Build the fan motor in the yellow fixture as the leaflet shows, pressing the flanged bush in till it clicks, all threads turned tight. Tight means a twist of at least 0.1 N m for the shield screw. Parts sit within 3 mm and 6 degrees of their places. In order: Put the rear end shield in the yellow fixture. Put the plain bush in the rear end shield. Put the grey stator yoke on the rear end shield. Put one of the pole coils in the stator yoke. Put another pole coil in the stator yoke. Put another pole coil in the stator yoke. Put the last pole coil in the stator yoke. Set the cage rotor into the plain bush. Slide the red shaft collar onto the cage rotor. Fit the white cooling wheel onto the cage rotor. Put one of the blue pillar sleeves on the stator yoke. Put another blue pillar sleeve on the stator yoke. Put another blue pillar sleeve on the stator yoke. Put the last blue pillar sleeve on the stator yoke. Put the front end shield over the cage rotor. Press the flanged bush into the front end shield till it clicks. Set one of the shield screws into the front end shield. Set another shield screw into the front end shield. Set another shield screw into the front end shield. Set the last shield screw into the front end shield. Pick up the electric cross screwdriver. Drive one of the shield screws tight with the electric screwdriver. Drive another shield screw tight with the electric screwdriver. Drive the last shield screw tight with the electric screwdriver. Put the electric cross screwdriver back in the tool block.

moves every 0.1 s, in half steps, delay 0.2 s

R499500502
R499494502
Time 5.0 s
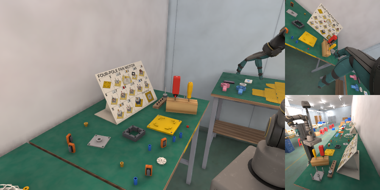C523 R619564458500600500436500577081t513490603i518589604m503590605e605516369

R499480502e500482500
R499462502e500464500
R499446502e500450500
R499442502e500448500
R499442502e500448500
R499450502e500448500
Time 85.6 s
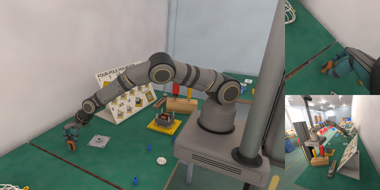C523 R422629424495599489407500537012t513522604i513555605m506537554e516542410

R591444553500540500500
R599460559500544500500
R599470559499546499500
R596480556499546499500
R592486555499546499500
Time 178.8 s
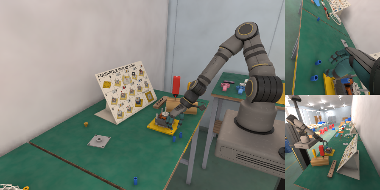C523 R539629449499600500404499471026t512520604i520558606m506559605e613523471

hold
R497508486
R494520472
R493538465e492558545
R494550472e490574552
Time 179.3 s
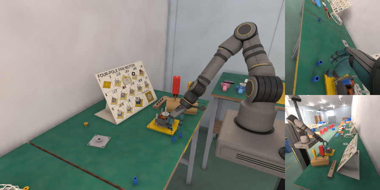C523 R539630447500600499404500471026t512520604i520558606m506559605e612524472

R497550483e493572547
R499542493501500501500e493556533
R500526497e496534518
Re500516508
hold
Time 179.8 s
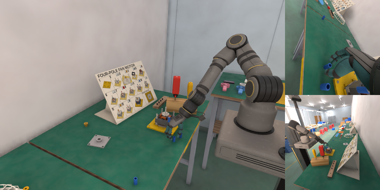C523 R538640443500600500404500471026t512520604i520558606m506559605e611537481

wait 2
Rt500503500i500496500m500497500
Rt500505500i500494500m500495500
Ri500494500m500495500
Rt500504500i500494500m500495500
Rt500504500i500494500m500495500
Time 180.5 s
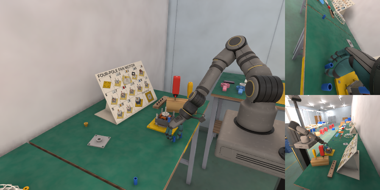C523 R538640443500600500404499471019t512523604i520554606m506555605e611538481

Rt500504500m500495500
Rt500504500m500496500
Rt500502500
Rt501503499i499496499m500499499
hold
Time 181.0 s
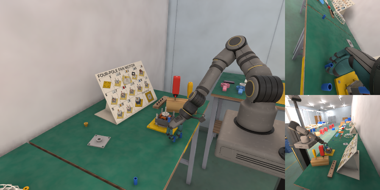C523 R538640443500600500404499471009t512527605i520548606m506549606e611538481

Rt501505499i499495499m499497499
R499502501
Rm500498500
hold
hold
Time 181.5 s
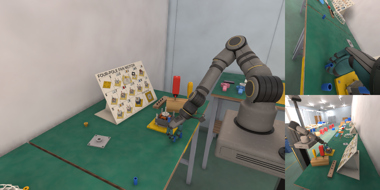C523 R538640444500600500404499471007t512527605i520547606m505547605e611538481

R499480504500504500500t501506498
R496460507500508500500
R487440521500520500500
R476432538499530499500m500498499
R468436553499538499500e501434450
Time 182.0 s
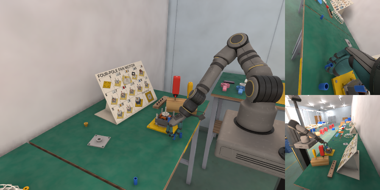C523 R537635445500600500403500476007t512528604i520547606m506548606e612532478

R462444561500542500500e495446453
R462450561500542500500e491458460
R462454561500544500500e486460458
R464456560500544500500e478460453
R464458560500544500500e471462449
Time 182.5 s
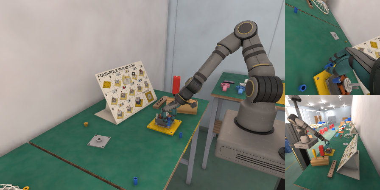C523 R530622457500600499400500507007t512528604i520547606m506548605e610519467

R462454564500544500500e469464446
R458454565500542500500e469474455
R458468565500538500500e472492480
R464488560500532500500
R476510541500522500500
